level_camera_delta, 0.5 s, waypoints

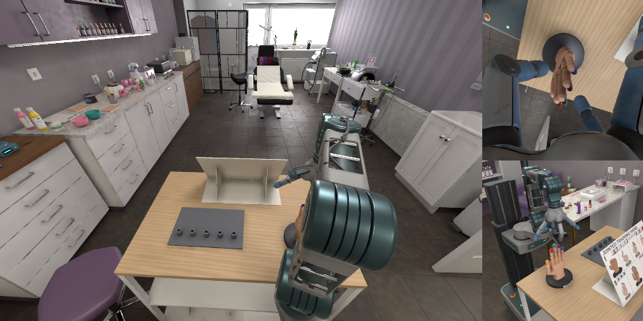R 235 470 422, 0 100 0, 43 0 90, 59, tips 0 -40 157, 119 0 142, 0 39 157, -118 0 143. Base. Camera 753, 0 59 81, 100 0 0

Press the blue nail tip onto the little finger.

R519450418499500500501t500500500i504500496m500501500r495500495 B500500500
